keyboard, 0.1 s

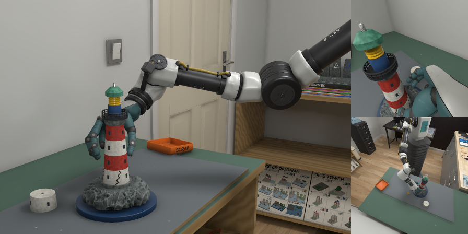R -135 296 946, 12 71 -69, -99 1 -17, 57, tips 15 13 125, 23 85 126, 6 84 125, -10 40 65, -21 39 59. Base. Camera 1268, 0 22 97, 100 -1 0

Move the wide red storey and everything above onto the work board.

> d1 f1 s7 x1 thumb 0 -10 0 index 0 4 0 middle 1 6 0 ring 0 0 2 little 0 0 2
